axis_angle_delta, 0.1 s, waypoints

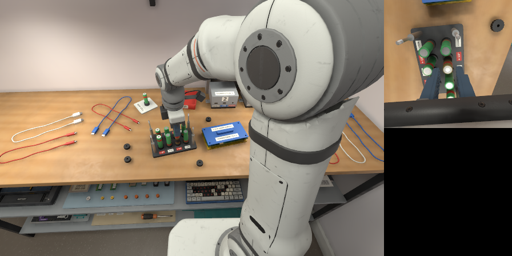R 433 201 95, 0 0 -100, -97 -24 0, 26. Base. Camera 3 149 582, 67 -1 -74, -1 -100 0

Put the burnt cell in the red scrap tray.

position: 0.0 0.0 -2.4
base: -0.1 0.0 0.0
